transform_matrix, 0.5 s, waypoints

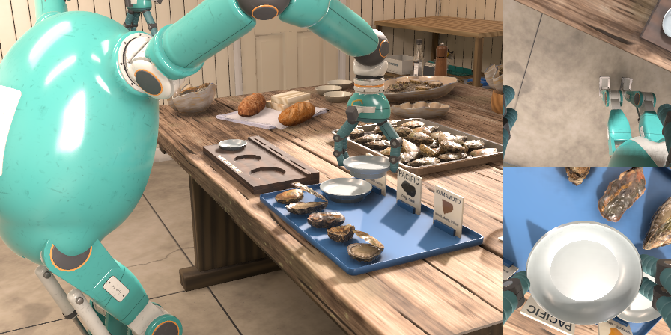R 355 -540 133, -2 0 -100, -24 97 0, 95, tips 0 -60 145, 12 52 146, -12 52 146. L 356 279 330, 0 0 -100, 0 -100 0, 126, tips 0 75 145, 12 -74 147, -12 -74 147. Base. Camera -635 -1291 531, 63 71 -31, 74 -67 -4
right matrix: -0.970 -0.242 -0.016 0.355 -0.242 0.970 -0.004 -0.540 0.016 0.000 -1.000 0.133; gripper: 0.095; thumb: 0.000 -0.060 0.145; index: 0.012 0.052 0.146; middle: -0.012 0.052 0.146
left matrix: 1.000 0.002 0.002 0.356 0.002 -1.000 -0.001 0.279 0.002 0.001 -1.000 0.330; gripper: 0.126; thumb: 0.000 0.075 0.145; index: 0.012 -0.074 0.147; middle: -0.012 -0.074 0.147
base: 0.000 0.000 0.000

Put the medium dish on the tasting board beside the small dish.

right matrix: -0.932 -0.362 -0.004 0.387 -0.362 0.932 0.002 -0.349 0.003 0.004 -1.000 0.123; gripper: 0.080; thumb: 0.000 -0.044 0.146; index: 0.012 0.039 0.146; middle: -0.012 0.039 0.146
left matrix: 1.000 0.001 0.002 0.355 0.001 -1.000 -0.001 0.280 0.002 0.001 -1.000 0.330
